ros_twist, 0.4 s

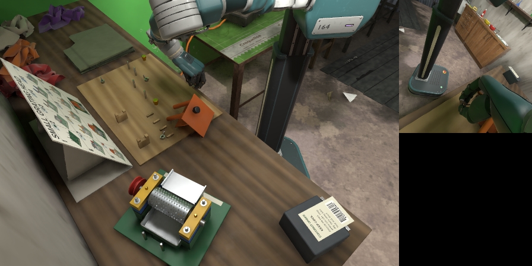R 30 -407 876, 0 0 -100, 40 92 0, 7, tips 16 34 124, 23 54 125, 6 58 126, -10 41 58, -21 41 53. Base. Camera 837 -440 1556, -64 4 -77, 8 100 -2

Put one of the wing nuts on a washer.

twist: {linear: {x: 0.163, y: -0.052, z: 0.194}, angular: {x: -0.01, y: -0.03, z: -0.26}}
gripper: {position: 0.000}
thumb: {thumb_x: -0.001, thumb_y: 0.006, thumb_z: -0.001}
index: {index_x: -0.002, index_y: -0.003, index_z: -0.001}
middle: {middle_x: 0.001, middle_y: -0.003, middle_z: 0.000}
ring: {ring_x: 0.000, ring_y: 0.001, ring_z: -0.002}
little: {little_x: -0.001, little_y: 0.003, little_z: -0.005}
cmd_vel: {linear: {x: 0.000, y: 0.000}, angular: {z: 0.000}}
